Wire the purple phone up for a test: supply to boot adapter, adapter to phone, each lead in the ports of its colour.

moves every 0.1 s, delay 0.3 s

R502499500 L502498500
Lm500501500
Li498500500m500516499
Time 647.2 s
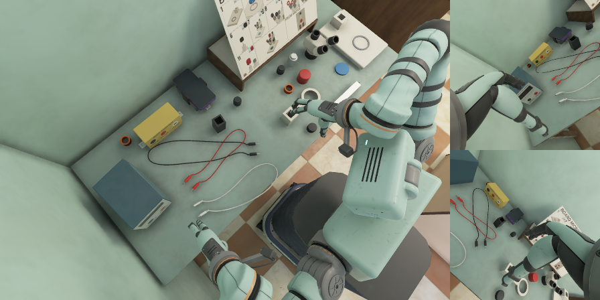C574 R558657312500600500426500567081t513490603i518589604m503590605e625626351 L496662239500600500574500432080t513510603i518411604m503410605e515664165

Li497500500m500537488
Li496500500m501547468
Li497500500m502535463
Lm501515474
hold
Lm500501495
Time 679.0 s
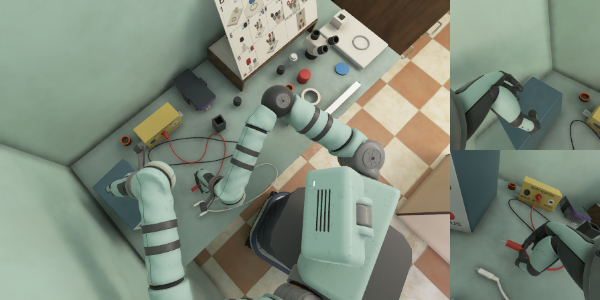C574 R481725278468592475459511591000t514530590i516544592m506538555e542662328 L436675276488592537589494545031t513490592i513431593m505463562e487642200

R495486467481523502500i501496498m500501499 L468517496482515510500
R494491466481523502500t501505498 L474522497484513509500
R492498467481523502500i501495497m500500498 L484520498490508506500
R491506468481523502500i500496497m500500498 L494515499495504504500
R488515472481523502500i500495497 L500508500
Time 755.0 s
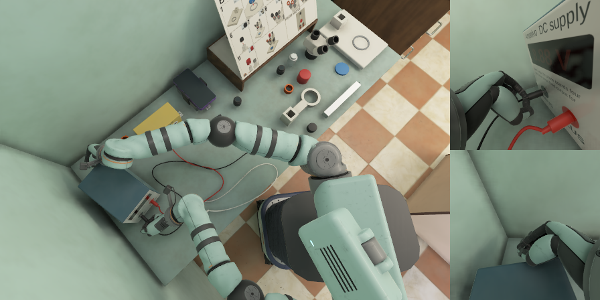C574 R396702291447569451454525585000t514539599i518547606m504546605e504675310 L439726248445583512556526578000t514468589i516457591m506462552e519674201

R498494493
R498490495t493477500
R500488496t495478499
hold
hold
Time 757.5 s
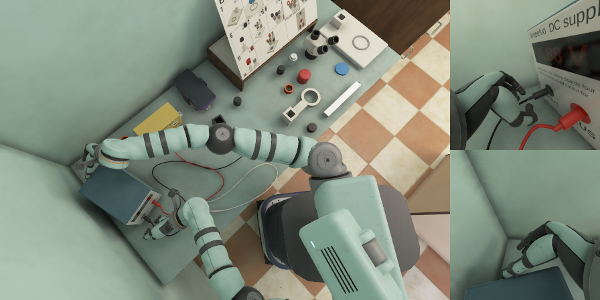C574 R394703292446569452456526586038t518495605i518546606m504546605e502676305 L443726245445583512556526578012t514478591i514443591m505464562e519669199

Rt483479486
Rt484479486
Rt485479486
R508497494t485479485 L504497498
R510497493 L506497497
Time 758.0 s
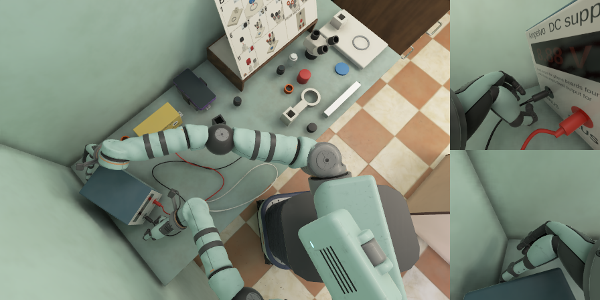C574 R394703291446569452456525586043t517491603i518546606m504546605e502676305 L443726245445583512556526578012t514478591i514443591m505464562e519669199

R511496492 L506497495
R512496491 L506497495
R512496491t482478485 L507497495
R512496490t481478485 L507497495
R513496490 L507497495
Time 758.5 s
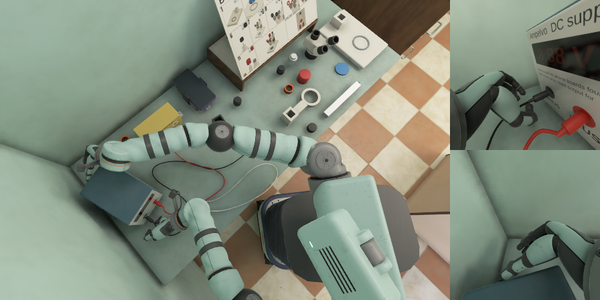C574 R394704291445569453457525587042t519492604i518546606m504546605e503676308 L444726244445583512556526578012t514478591i514443591m505464562e519668198

R513496490 L506497496
L505496497
hold
Rt482477485
Rt483477485 Lt502499499
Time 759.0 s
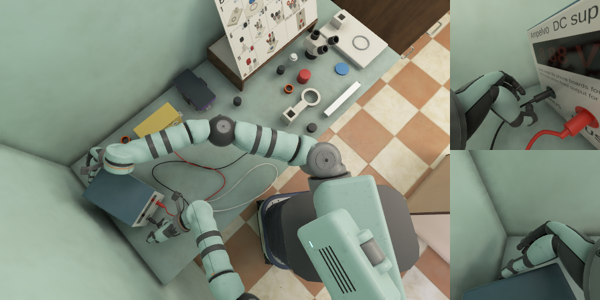C574 R397703289445569453457525587040t520493604i518546606m504546605e504675312 L446726243445583512556526578012t514478591i514443591m505464562e519666196

hold
Rt484477485
Rt491492497i499518501m501489486 Lt502499500
R505495497t494504499i496527493m502488463
R503491499t494509496i495521487m502494461
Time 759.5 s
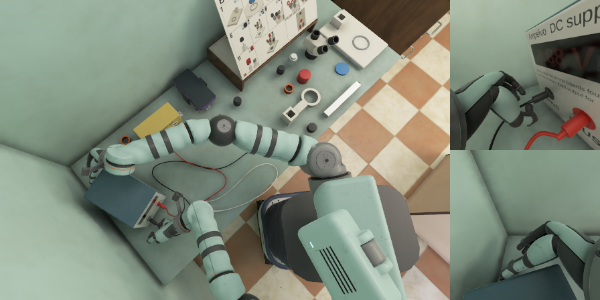C574 R397703288445569453457525587041t519493604i518546606m504546605e504675312 L446726242445583512556526578012t514478590i514443591m505464562e519666196

R500487500t495510490i496512490
R501480499t496505488i498504494 Lt501498499
R504473499i499501497
R507469497t499501499i500499499
R511469493t500508500i501491497m500500498
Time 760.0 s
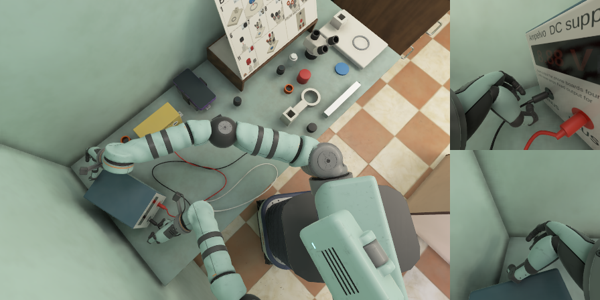C574 R397699288446569452455524586036t514505599i513570595m505536563e504674310 L447725242445583512556526578012t515479591i514443591m505464562e519666196

R512474491t500501499i501500500m499500500
R509485494t500506498i500496499m500500499
Rt500497498i500505501m500500501 Lt500499499
L501499499
Ri500504500 Lt500499500
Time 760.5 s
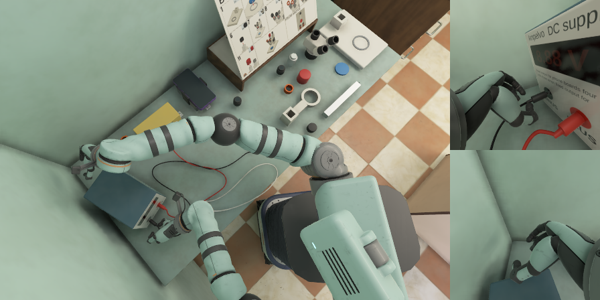C574 R401685286446569452454524586029t513510594i513567593m505537562e505667310 L447725242445583512556526578012t515478590i514443591m505464562e519666196

hold
Lt499500500e497509497
Lt499500500e495514494
R502498499 L502499500500499500500
L503499502500497500500
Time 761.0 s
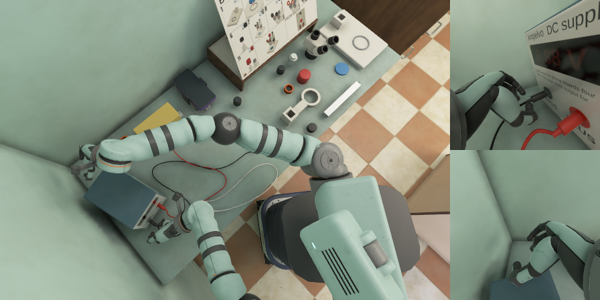C574 R401685286446569452454524586033t513508592i513571593m505537562e505666310 L447726242445583512556526578011t515477590i514443591m505464562e519666196

L504498504500495500500t500501500
L505498504500494500500
L504498503500495500500
L502498501
hold
